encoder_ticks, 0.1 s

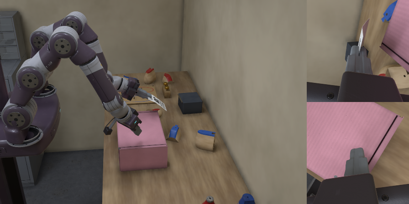R joints 1 26 8 121 -87 -21 51, 488 -113 178, 41 36 -84, 65 -76 0, 0. L joints -11 16 37 110 17 -44 -96, 558 139 209, 88 4 -48, -48 -2 -88, 0. Torso joints 718. Base. Camera 421 -1293 949, 10 88 -47, 99 -11 0
2056,2344,2138,3423,1054,1807,2625,0,1923,2227,2464,3299,2241,1542,955,0,718,0,0,2048

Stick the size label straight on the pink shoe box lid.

2041,2369,2124,3399,1030,1806,2648,0,1851,2210,2466,3328,2325,1526,934,0,718,0,0,2048
